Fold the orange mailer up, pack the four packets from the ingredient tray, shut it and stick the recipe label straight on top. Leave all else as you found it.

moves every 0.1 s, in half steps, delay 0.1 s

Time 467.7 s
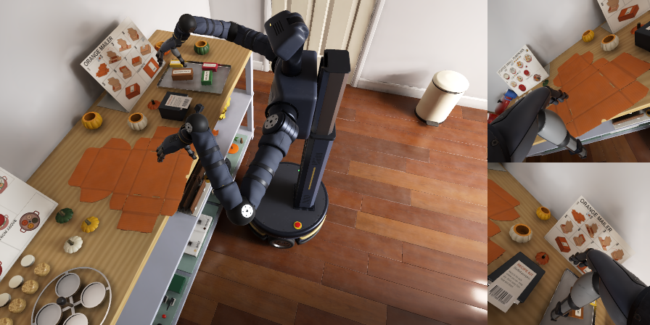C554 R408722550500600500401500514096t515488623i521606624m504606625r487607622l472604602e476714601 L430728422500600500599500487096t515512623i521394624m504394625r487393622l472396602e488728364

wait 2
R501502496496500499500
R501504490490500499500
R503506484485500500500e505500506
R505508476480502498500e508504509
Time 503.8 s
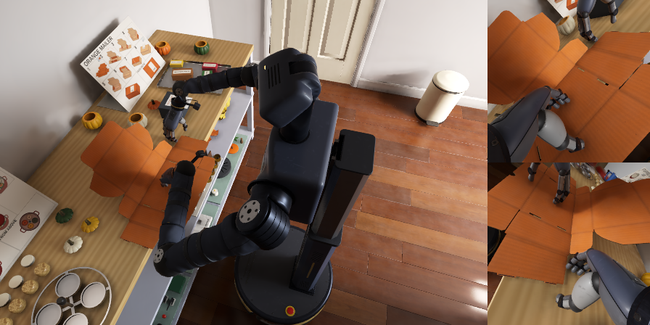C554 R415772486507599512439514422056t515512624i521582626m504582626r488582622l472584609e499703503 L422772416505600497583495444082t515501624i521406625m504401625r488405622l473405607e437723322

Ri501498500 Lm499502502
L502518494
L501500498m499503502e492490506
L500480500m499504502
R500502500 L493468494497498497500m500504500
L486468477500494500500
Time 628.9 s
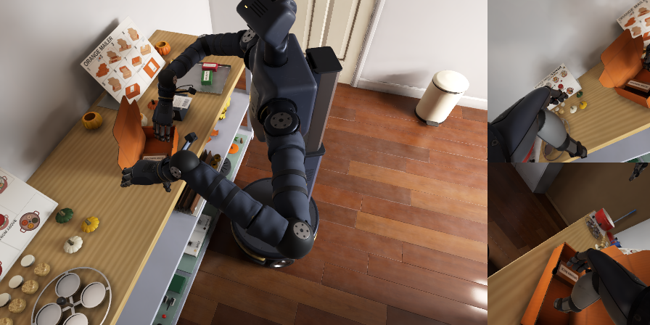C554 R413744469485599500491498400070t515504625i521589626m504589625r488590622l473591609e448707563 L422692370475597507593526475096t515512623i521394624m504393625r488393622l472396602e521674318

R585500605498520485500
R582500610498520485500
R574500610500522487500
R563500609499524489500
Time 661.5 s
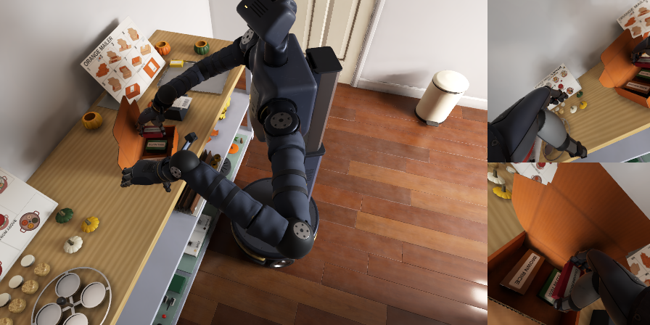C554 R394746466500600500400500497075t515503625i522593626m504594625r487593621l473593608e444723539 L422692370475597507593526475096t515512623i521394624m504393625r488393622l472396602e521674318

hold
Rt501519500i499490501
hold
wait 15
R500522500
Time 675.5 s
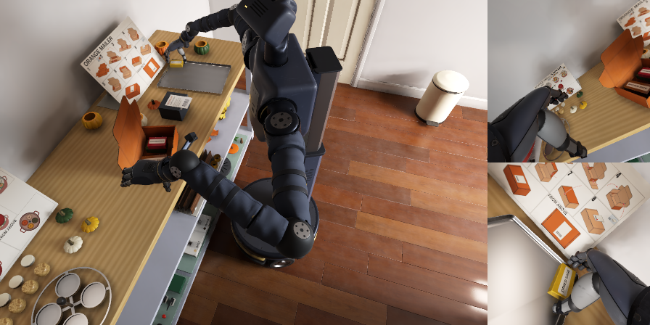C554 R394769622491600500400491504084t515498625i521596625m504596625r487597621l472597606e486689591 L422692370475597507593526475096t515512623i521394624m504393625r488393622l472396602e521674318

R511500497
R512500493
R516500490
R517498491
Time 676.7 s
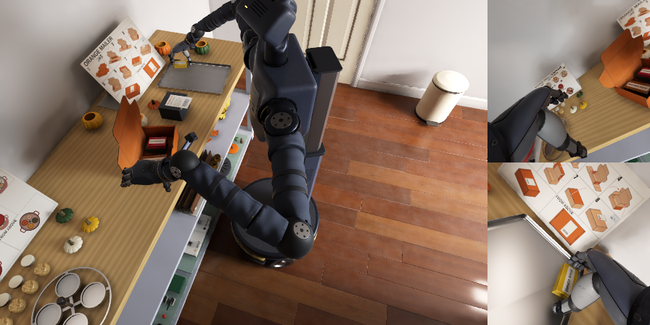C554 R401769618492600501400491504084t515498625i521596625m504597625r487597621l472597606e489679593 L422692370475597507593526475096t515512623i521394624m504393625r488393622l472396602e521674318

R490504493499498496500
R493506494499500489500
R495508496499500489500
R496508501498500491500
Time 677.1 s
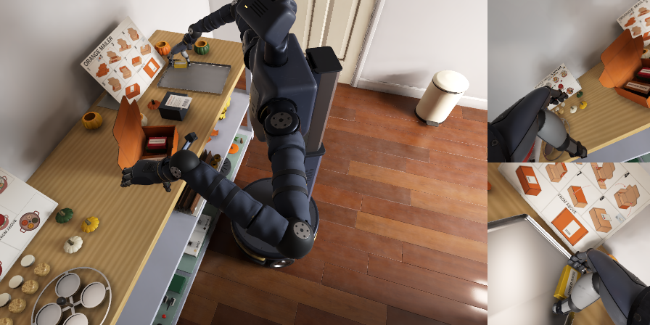C554 R399771617496600500400496504084t515498625i521596625m504597625r487597621l472597606e489682593 L422692370475597507593526475096t515512623i521394624m504393625r488393622l472396602e521674318

R499504502500500494500
hold
hold
R501500498
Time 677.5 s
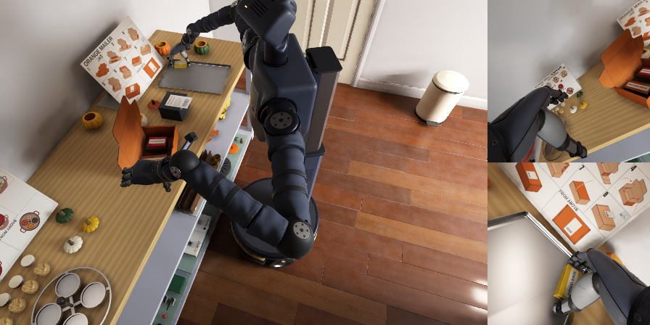C554 R399771617500600500400500504084t515498625i521596625m504597625r487597621l472597606e488685592 L422692370475597507593526475096t515512623i521394624m504393625r488393622l472396602e521674318

hold
hold
hold
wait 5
Re494492500
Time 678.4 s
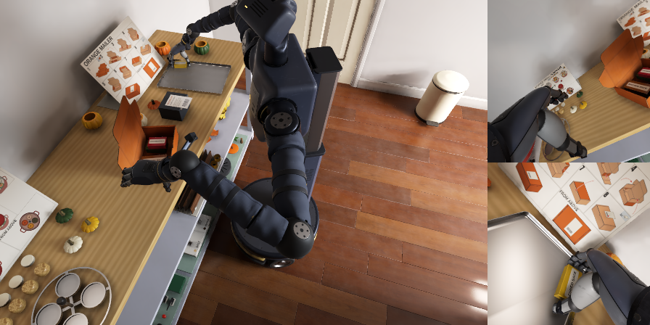C554 R399771617500600500400500504084t515498625i521596625m504597625r487597621l472597606e488685592 L422692370475597507593526475096t515512623i521394624m504393625r488393622l472396602e521674318

hold
hold
Re496494501
Rt500504500i500495500m500496500r500495500l500490504
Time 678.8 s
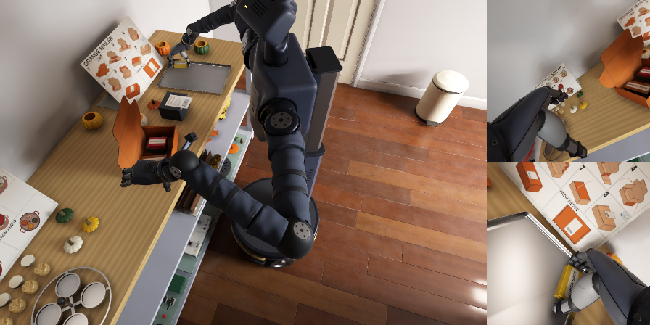C554 R399772617500600500400500504084t515498625i521596625m504597625r487597621l472597606e487684592 L422692370475597507593526475096t515512623i521394624m504393625r488393622l472396602e521674318

R496498505500498500500t500511500i500488500m500488500r500487500
R498502506500494500500t500505500i500498500m500497500r500494500l500495502
R497500503t500506500i500497500m500499500r500495500l500499500
R499496502500498500500t500513500i500493500m500498500r500496500l500498500
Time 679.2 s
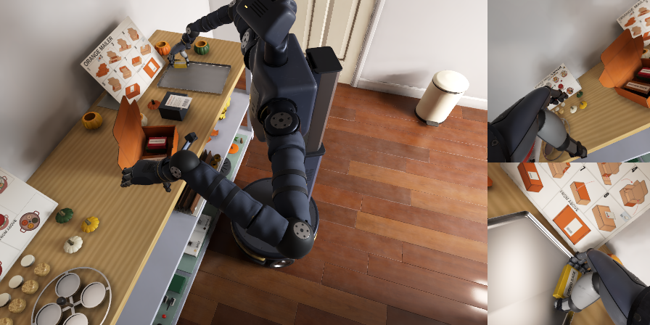C554 R399771618500600500400500501071t515505625i521590625m504590626r487589621l472589609e486684592 L422692370475597507593526475096t515512623i521394624m504393625r488393622l472396602e521674318

R500478500t501522499i500487500m500493500
R500454500m500494499
R500418500t500522498i499487500m500494499r501496500l500498500
R501396498l500498500
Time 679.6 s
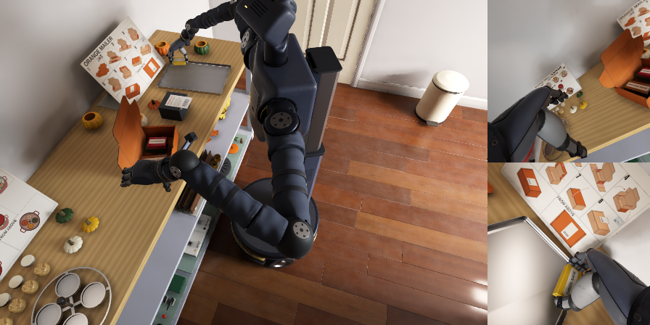C554 R399764618500600500400500501065t516508625i521587625m504588625r487587621l472586609e487681592 L422692370475597507593526475096t515512623i521394624m504393625r488393622l472396602e521674318

R502412494
R500446485i500487499
R501472461
R500486431e520478502
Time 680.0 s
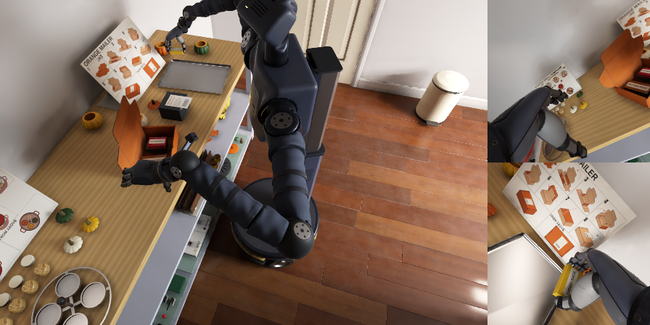C554 R399748615500600500400500501064t516508625i521587625m504588625r487587621l472584609e492671594 L422692370475597507593526475096t515512623i521394624m504393625r488393622l472396602e521674318

R502494402 L500500500
R502492382500498500500
R504494368
R502496363
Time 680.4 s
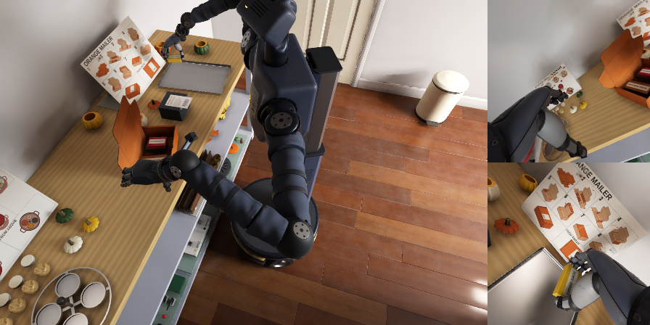C554 R400746592500600501400500500064t516508625i521587625m504587625r487587621l472584609e496666594 L422692370475597507593526475096t515512623i521394624m504393625r488393622l472396602e521675318

R502498367498500499500
R502500375
R503500386
R503500392498498499500
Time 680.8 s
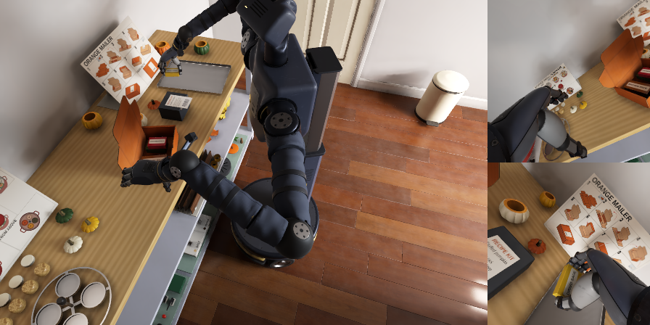C554 R400746566500600500400500500064t516508625i521587625m504587625r487587621l472584609e494667594 L422692370475597507593526475096t515512623i521394624m504393625r488393622l472396602e521675318

R505500393
R505500393
R504500395
R503500394500498500500e446568479
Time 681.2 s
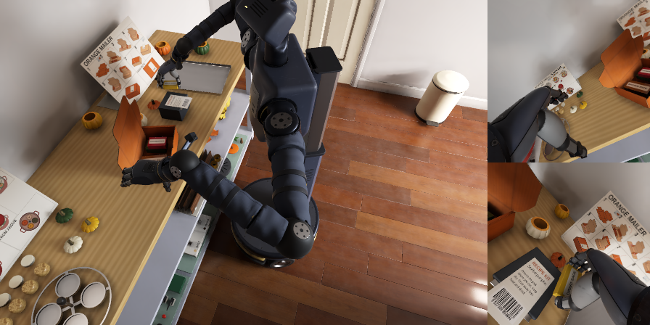C554 R402746539500600500400500499064t516508625i521587625m504587625r487587621l472584609e487678593 L422692370475597507593526475096t515512623i521394624m504393625r488393622l472396602e521675318

R501500394
R499500393
R494502394
R492500393
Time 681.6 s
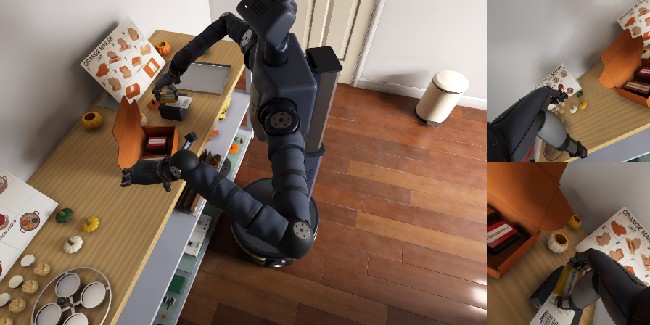C554 R402746516500600500400500498064t516508625i521587625m504587625r487587621l472584609e474695586 L422692370475597507593526475096t515512623i521394624m504393625r488393622l472396602e521674318

R490500395
R489500397e426552421
R489500397502498501500e429540416
R487500396e432528413
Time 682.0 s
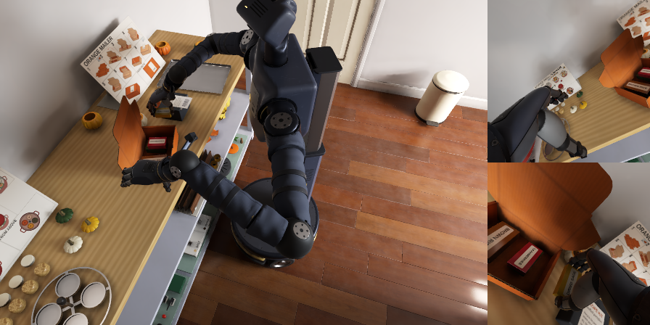C554 R400746492500600500400500498064t516508625i521587625m504587625r487587621l472584609e457710569 L422692370475597507593526475096t515512623i521394624m504393625r488393622l472396602e521675318

R488500394e437520410
R488500394e445518406
R487498396e452516402
R485498395e458512402
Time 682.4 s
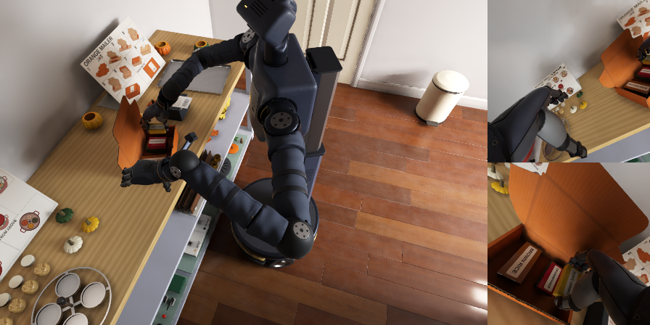C554 R397746469500600500400500497064t516508625i521587625m504587625r487587621l472584609e443715549 L422692370475597507593526475096t515512623i521394624m504393625r488393622l472396602e521674318

R484500395e465506400
R486500402e473500408
R493498441
R499498483498498501500
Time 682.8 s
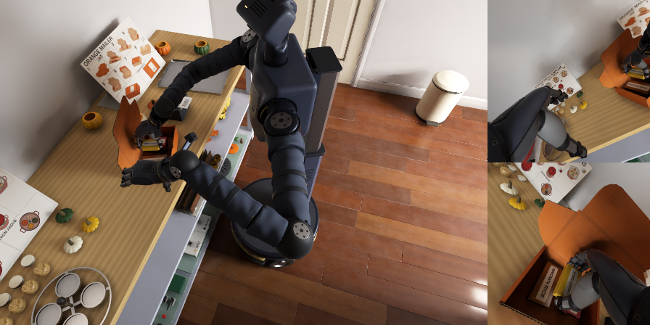C554 R394746447501600501400501497064t516508625i521587625m504587625r487587621l472584609e435716526 L422692370475597507593526475096t515512623i521394624m504393625r488393622l472396602e521674318

R501500502t499521498m501495500r500496500
hold
hold
hold
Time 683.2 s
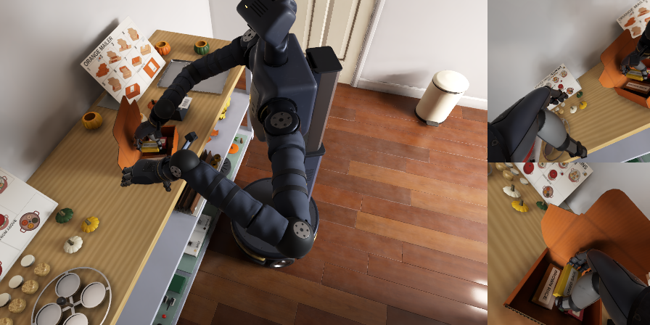C554 R394746446500600500400500497064t515508625i521587625m504588625r487587621l472584609e435716525 L422692370475597507593526475096t515512623i521394624m504393625r488393622l472396602e521674318

hold
R500500500
hold
hold
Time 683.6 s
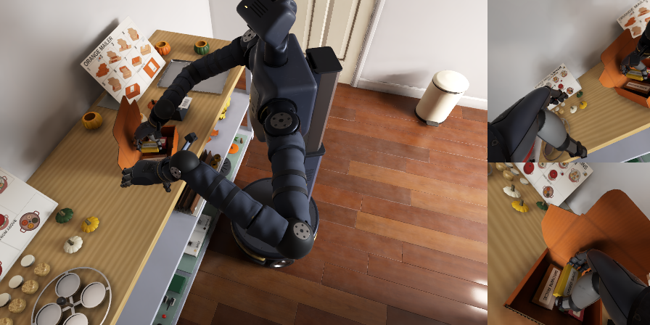C554 R394746446500600500400500497064t515508625i521587625m504587626r487587621l472584609e435716525 L422692370475597507593526475096t515512623i521394624m504393625r488393622l472396602e521674318

hold
hold
hold
hold
hold
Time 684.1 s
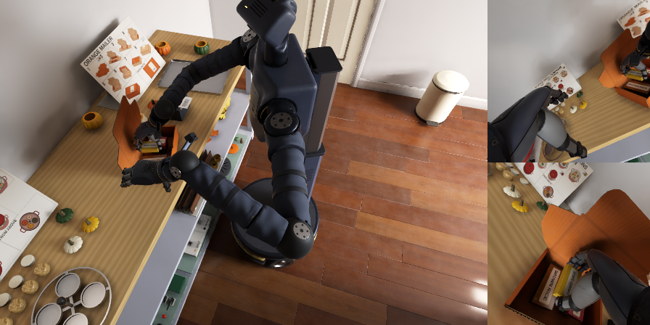C554 R394746446500600500400500497064t515508625i521587625m504587626r487587621l472584609e435716525 L422692370475597507593526475096t515512623i521394624m504393625r488393622l472396602e521674318

hold
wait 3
R502520494
R504542487t501521498i500488500
R503552489
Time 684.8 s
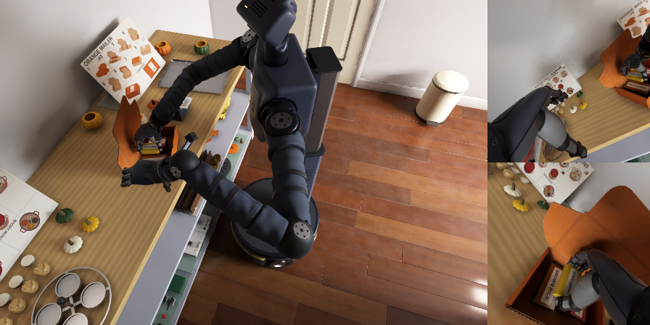C554 R394749445500600500400500497064t515508625i521587625m504587626r487587621l472584609e435717524 L422692370475597507593526475096t515512623i521394624m504393625r488393622l472396602e521674318

R500552494500502500500
R501546498
R502538501
R500526500
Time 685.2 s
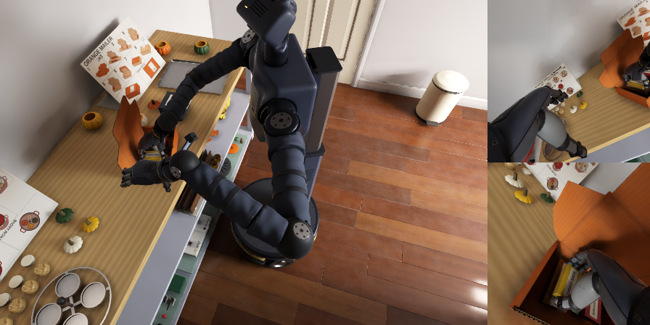C554 R394760444500600500400500497064t516508625i521587625m504588626r487587621l472584609e438722523 L422692370475597507593526475096t515512623i521394624m504393625r488393622l472396602e521674318

R500516500
R500506500
hold
hold
